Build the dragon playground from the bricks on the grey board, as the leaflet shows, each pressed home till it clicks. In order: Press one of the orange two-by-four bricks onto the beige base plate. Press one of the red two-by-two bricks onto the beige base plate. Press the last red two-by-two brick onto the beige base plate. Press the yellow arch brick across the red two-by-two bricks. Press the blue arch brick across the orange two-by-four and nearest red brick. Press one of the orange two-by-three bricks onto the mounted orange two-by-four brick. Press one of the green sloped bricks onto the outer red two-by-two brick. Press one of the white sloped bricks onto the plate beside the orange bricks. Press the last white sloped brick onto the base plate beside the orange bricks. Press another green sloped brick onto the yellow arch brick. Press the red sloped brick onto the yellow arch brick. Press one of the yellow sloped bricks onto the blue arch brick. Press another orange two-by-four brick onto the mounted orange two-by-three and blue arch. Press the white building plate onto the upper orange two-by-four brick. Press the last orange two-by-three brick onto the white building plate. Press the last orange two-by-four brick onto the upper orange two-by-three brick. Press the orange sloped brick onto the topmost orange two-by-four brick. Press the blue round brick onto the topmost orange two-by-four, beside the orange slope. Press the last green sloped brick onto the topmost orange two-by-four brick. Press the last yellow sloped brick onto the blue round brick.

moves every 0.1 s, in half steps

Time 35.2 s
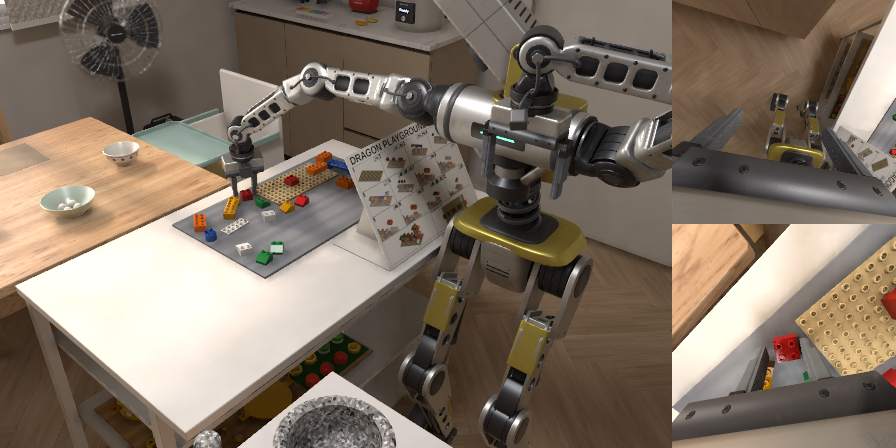C532 R431727659496599513594500533044e490633631 L572624473500600500426500567110e640582452

hold
hold
hold
R500500500500500500460
R500500500500500500460
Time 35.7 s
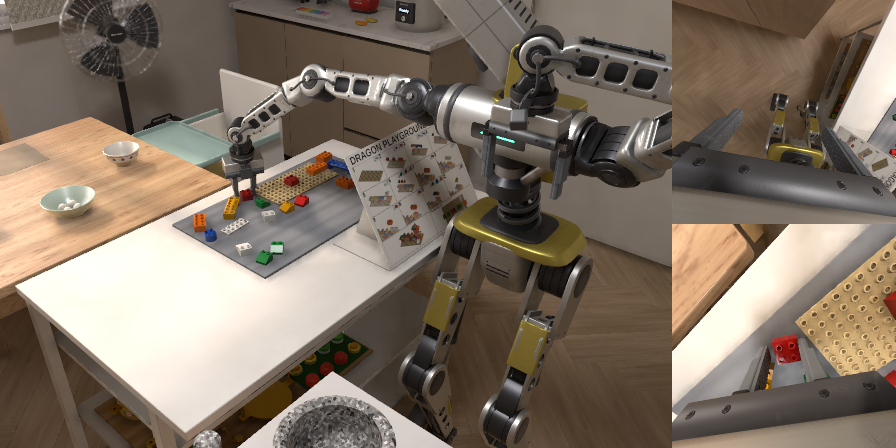C532 R431728660496599513594500533031e489633631 L573624473500600500426500567110e640582452

R500500500500500500461
hold
R504488500498504501500
R512466501498514501500
R521458504498534501500
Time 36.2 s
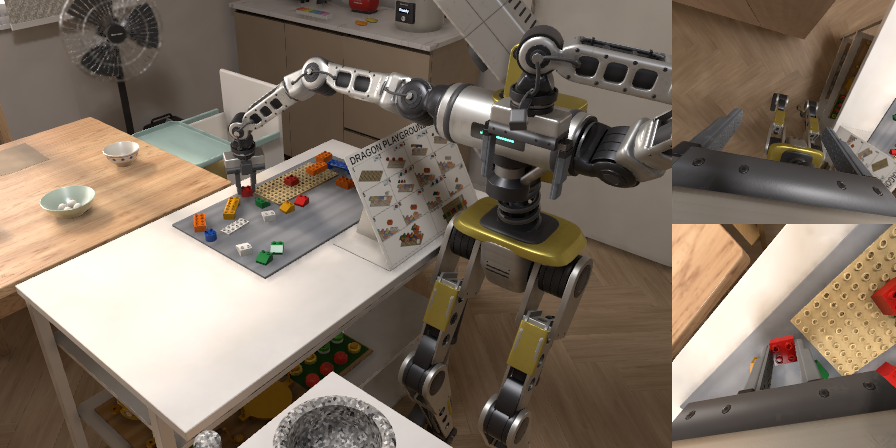C532 R433723660496599513597501525030e491630632 L572624473500600500426500567110e640582452

R531470501497558499500
R536486502497574499500e513480514
R537496503497580499500
R538500503499580498500
R541502504503580497500
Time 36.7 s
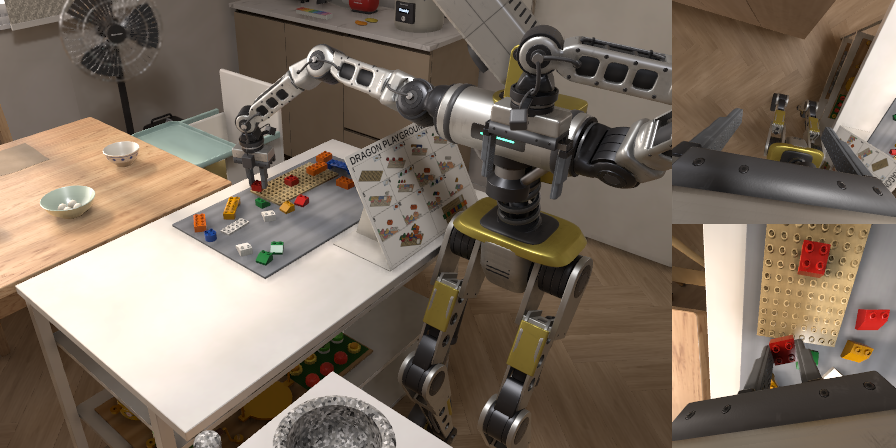C532 R443721660506599511590500457030e494623635 L573624473500600500426500567110e640582452

R537508503504568498500
R529518502502546499500
R519520503500526500500
R509512500
hold
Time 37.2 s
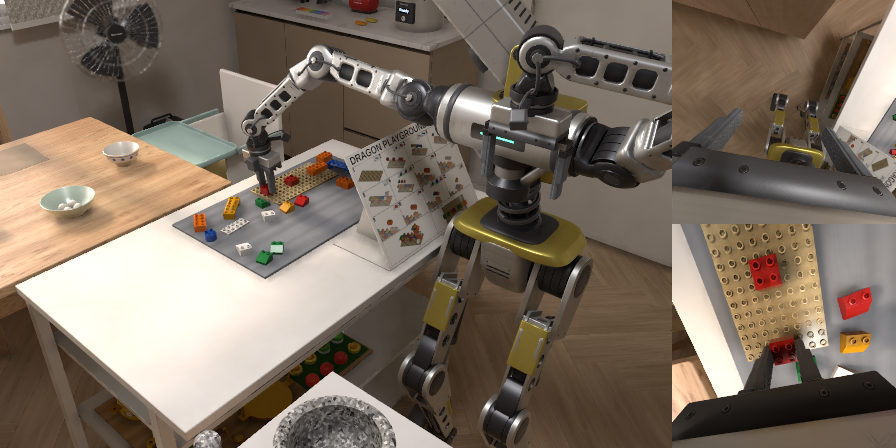C532 R448724661509599510573500432030e494622635 L572624473500600500426500567110e640582452

hold
hold
R500506500
R500510500
R500508500
R499504498
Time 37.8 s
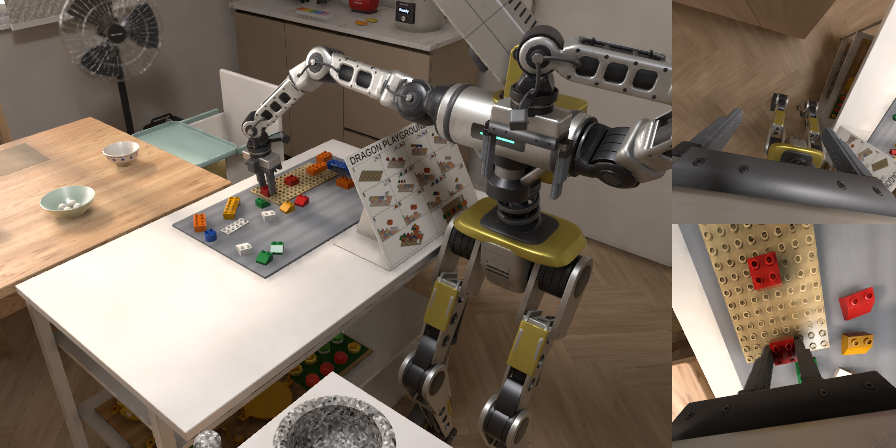C532 R448725661509599510573500432030e494623635 L572624473500600500426500567110e640582452

R502502499
hold
R502500504
R500500504
R498502501
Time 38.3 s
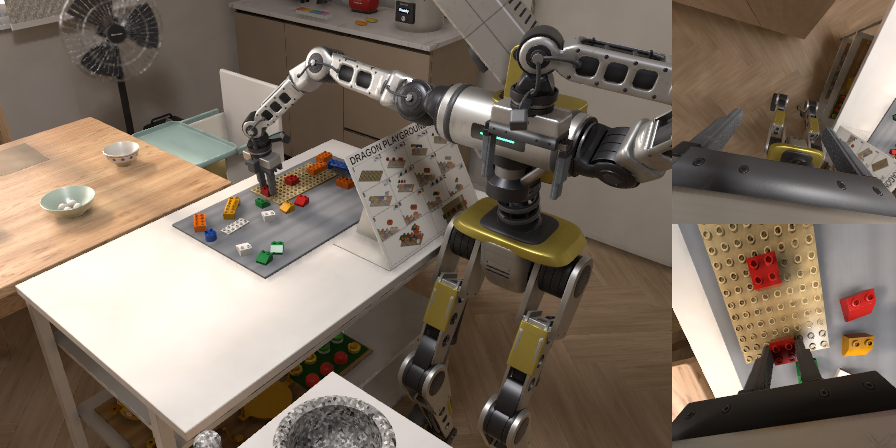C532 R449725662509599510573500432030e493624635 L573624473500600500426500567110e640582452

R498504496
R498512496
R499520498500500500500
R499524498
R501520497
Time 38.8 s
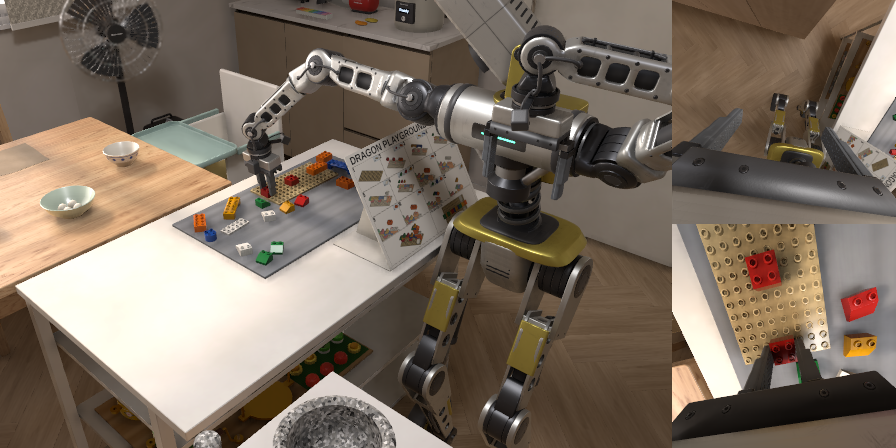C532 R448726661509599510573500432030e493625634 L573624473500600500426500567110e640582452

R501512497
R501502497
R501498497
hold
hold
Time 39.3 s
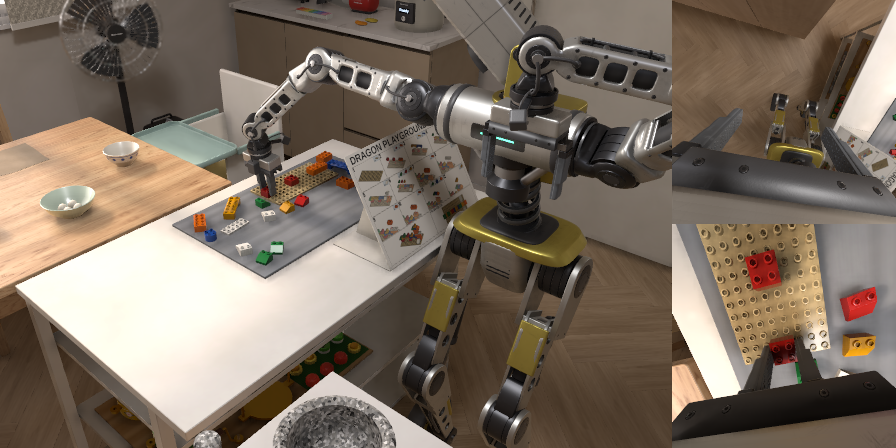C532 R449726661509599510573500432030e493624635 L573624473500600500426500567110e640583452

hold
R498500501500500500514
hold
R500500500
hold
R500496500
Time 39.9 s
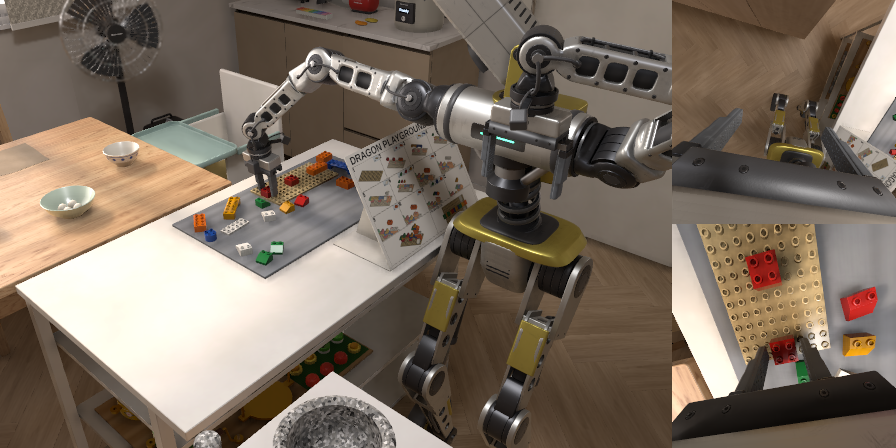C532 R448726661509599510573500432044e493624635 L572624473500600500426500567110e640582452

R497474497
R489452490500496500500
R465452470494476501500
R439468451488452503500
R427488443486436504500
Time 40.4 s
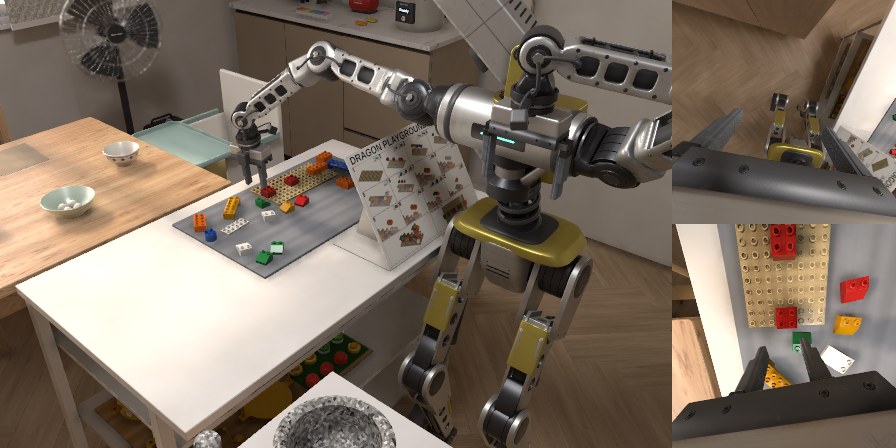C532 R439717653506600506588498452044e494621635 L573624473500600500426500567110e640582452

R428502442487432506500
R436512445490440507500
R445516454492454506500
R459520468495472504500
R476522480497486503500
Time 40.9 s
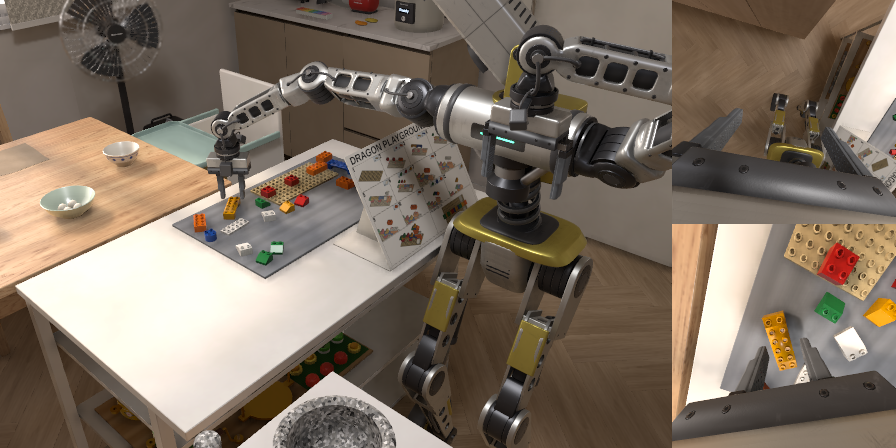C532 R425720642500600500600500493044e488633630 L572624473500600500426500567110e640582452

R488514492
hold
hold
hold
R500510500
R500522500
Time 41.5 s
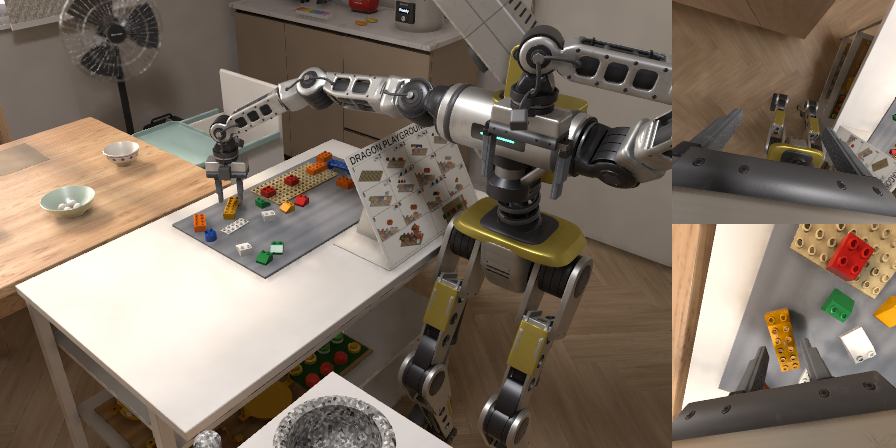C532 R424723641500600500600500494044e487636628 L573624473500600500426500567110e640582452

R500528500
R500526500
R500520500
R500512500
R501506502
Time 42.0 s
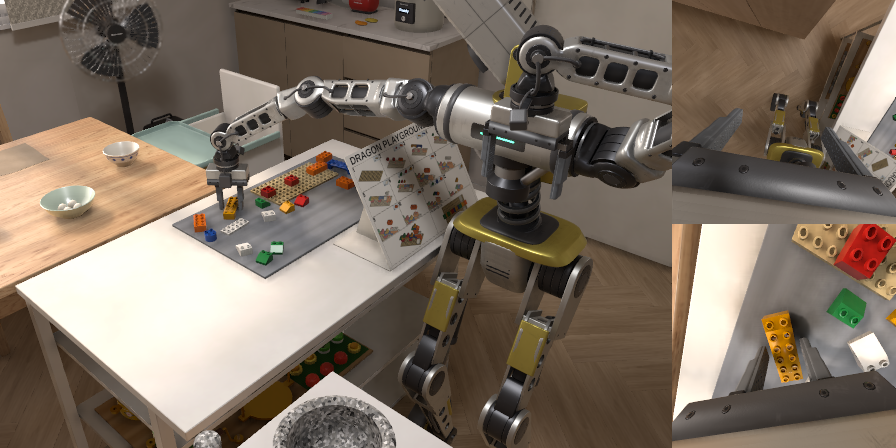C532 R424728641500600500600500494044e486641625 L572624473500600500426500567110e640582452

hold
hold
hold
R500500500500500500460
R500498500500500500460
R500498500500500500469
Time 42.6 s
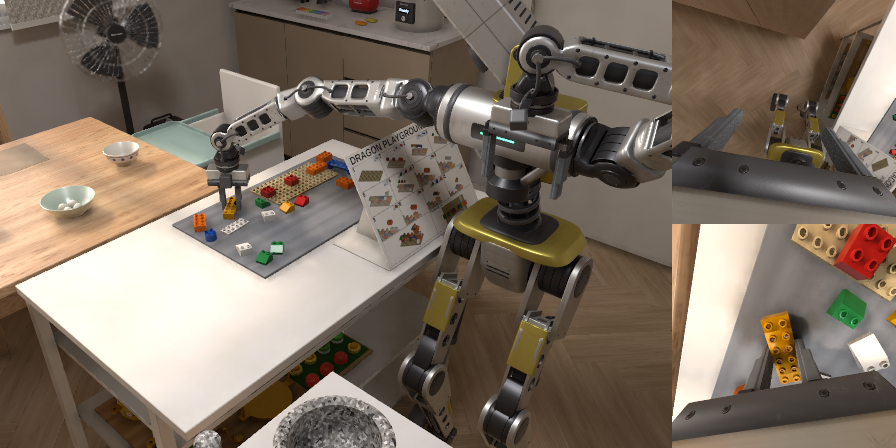C532 R424728641500600500600500494030e486641625 L572624473500600500426500567110e640582452

hold
R501488502
R504464505
R522450519500508500500
R546452541500524500500
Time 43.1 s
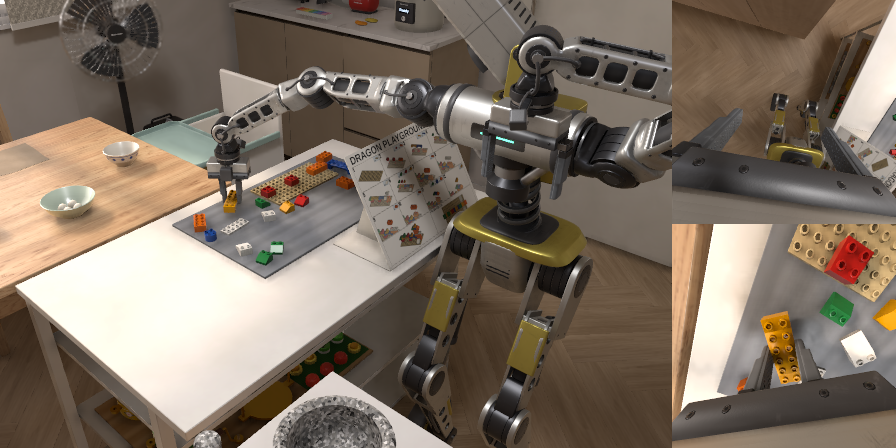C532 R426722643500600500600500492030e488633629 L572624473500600500426500567110e640582452

R567464558500540500500e537424543
R578478568499552498500
R581490569499558498500
R579496570499556498500
R571500562500548500500
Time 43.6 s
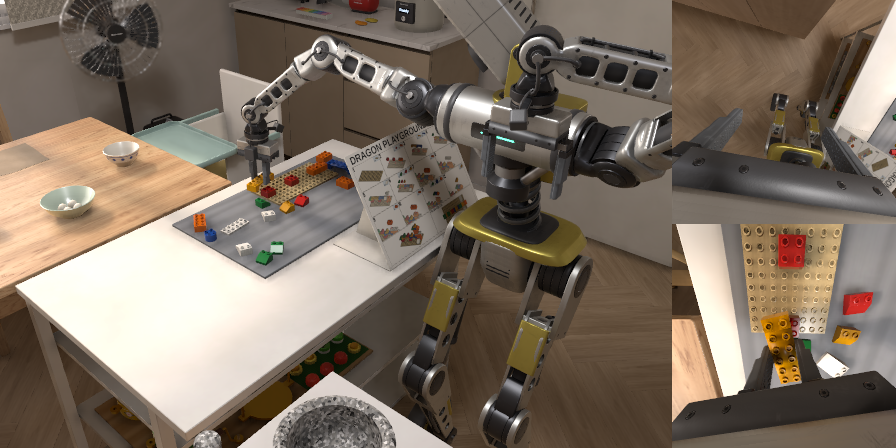C532 R446717660500600500585500448030e498617638 L572624473500600500426500567110e640582452

R560504552500536500500
R543510538500522500500
R527516525502510499500
R515516513501504497500
R506508504
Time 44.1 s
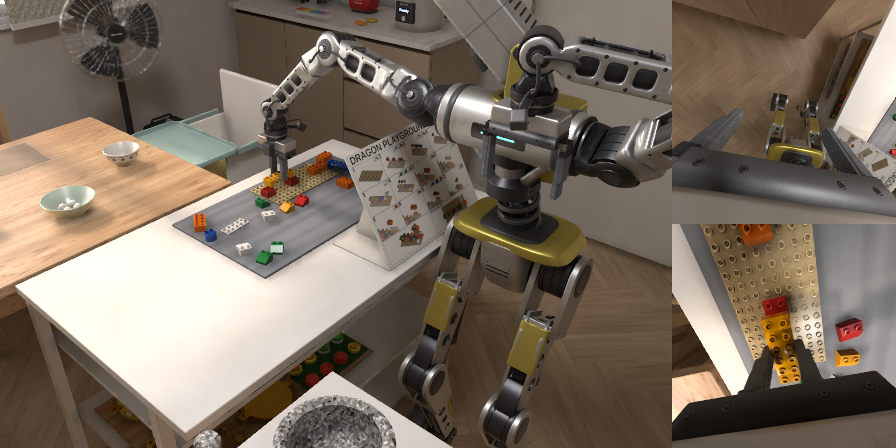C532 R456719670500600500573500432030e500616639 L573624473500600500426500567110e640582452

hold
hold
hold
R500506500
R500510500
R501508502
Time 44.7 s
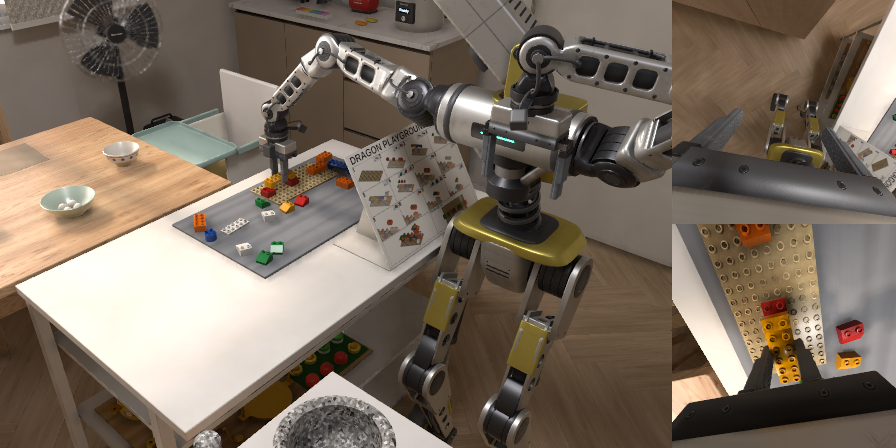C532 R457721670500600500573500432030e499616639 L573624473500600500426500567110e640582452

hold
R498502501
R495502498
R498502496
R503502497
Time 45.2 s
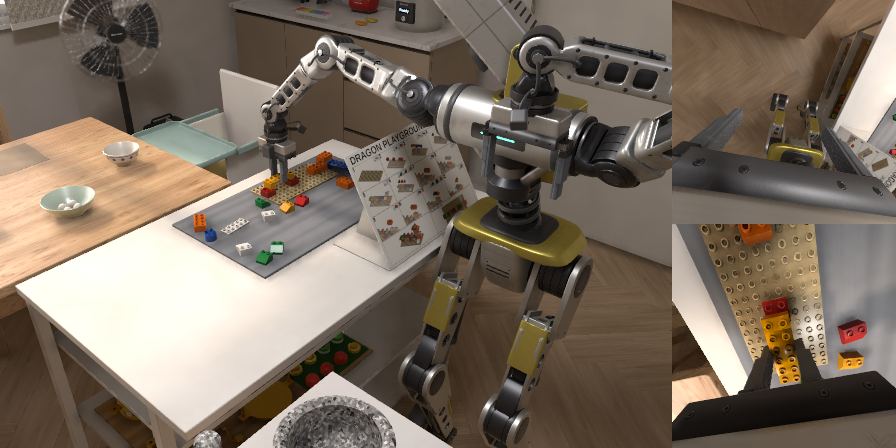C532 R456721670500600500573500432030e499617639 L573624473500600500426500567110e640582452

hold
R501504502
R499510503
R498518501
R500524500
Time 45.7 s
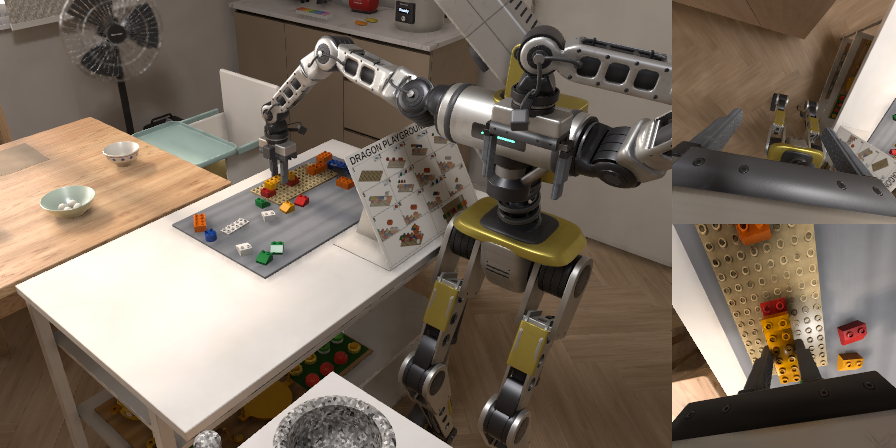C532 R457722670500600500573500432030e499618639 L573624473500600500426500567110e640582452

R500520500
R500510500
R500500500
R500498500
R500498500500500500500
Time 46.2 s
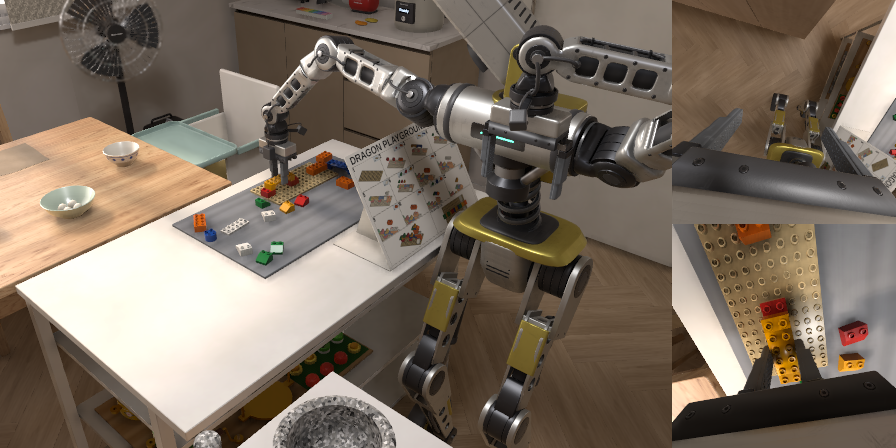C532 R456722670500600500573500432030e499617639 L572624473500600500426500567110e640582452

hold
hold
R500498500500500500514
hold
hold
hold
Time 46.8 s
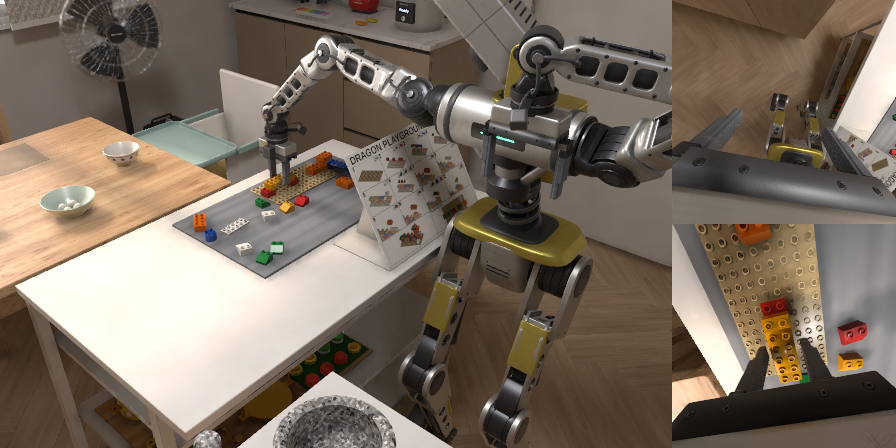C532 R456722670500600500573500432044e499617639 L573624473500600500426500567110e640582452

R501496502
R503472503e517480510
R512448508500496500500
R538446527500474500500
R564462546500450500500
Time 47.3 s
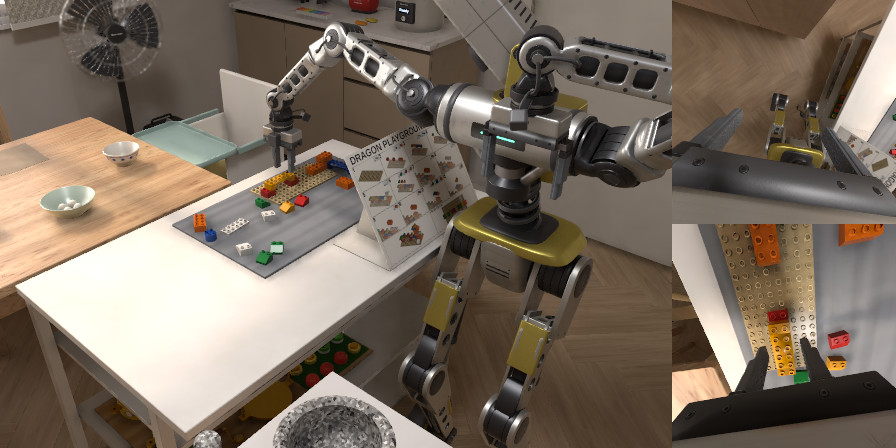C532 R462712674500600500582500442044e505610642 L572624473500600500426500567110e640582452

R574486554500432500500
R574506553500422500500
R567516547500418500500
R562518547500418500500e556524532
R562518545500418500500e555528530
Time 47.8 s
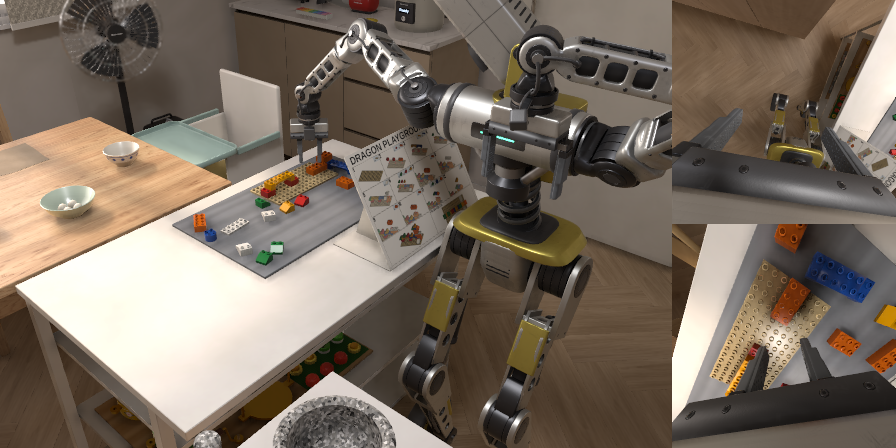C532 R481714687500600500599501511044e519611650 L572624473500600500426500567110e640582452

R563520544500416500500e555530526
R564520546502416499500e558532522
R565520548502420499500
R562518545500430500500
R557518540500442500500
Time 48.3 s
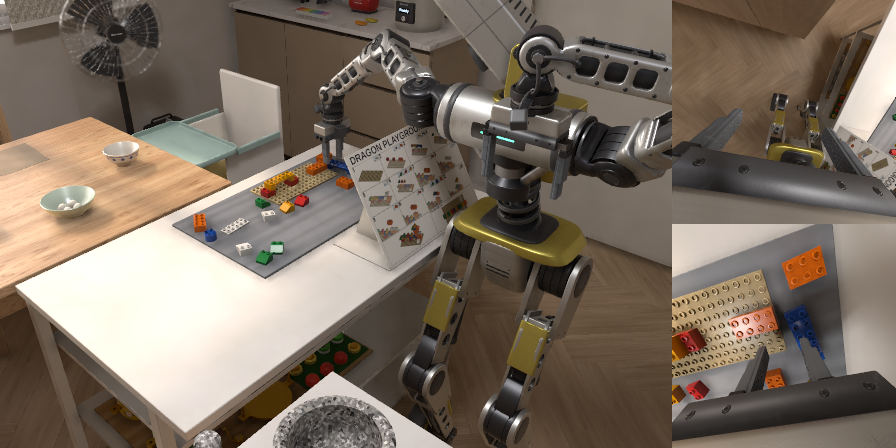C532 R498720700500600500568501574044e534620656 L573624473500600500426500567110e640582452

R548514534502458499500
R535510524502474499500
R517504514500488500500
R504502505
hold
hold
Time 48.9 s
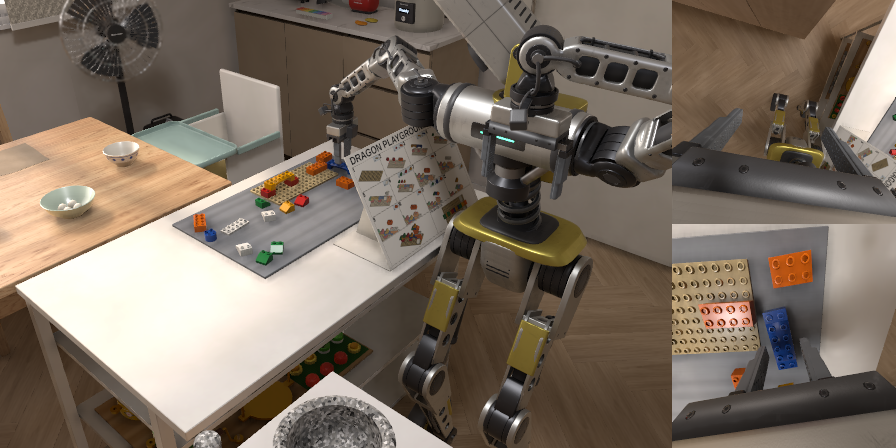C532 R504722704500600500554500584044e539625657 L572624473500600500426500567110e640582452

hold
R500500500
hold
R496504502500502500500
R496508502500504500500
R498514501
R498520501
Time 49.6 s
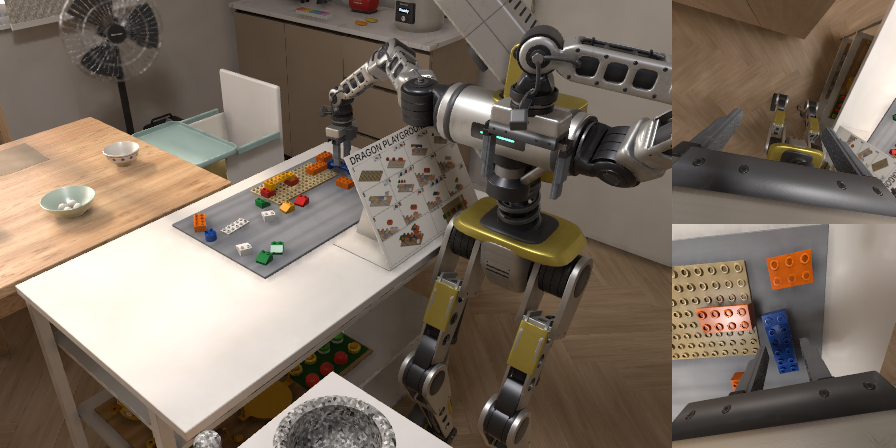C532 R504724704500600500556500583044e539627657 L573624473500600500426500567110e640582452

R498524501
R500522500
R500516500
R500508500e503512501
Re504506500
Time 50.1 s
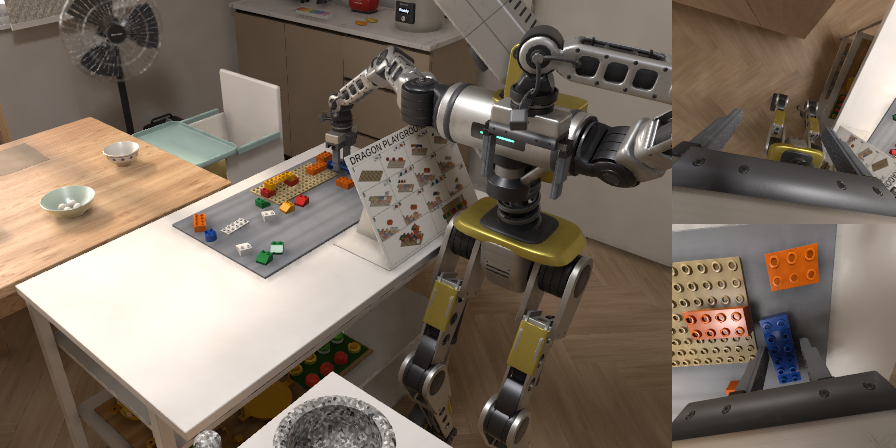C532 R503728704500600500556500583044e538631657 L572624473500600500426500567110e640582452

hold
hold
hold
R500500500500500500460
R502500499500500500460
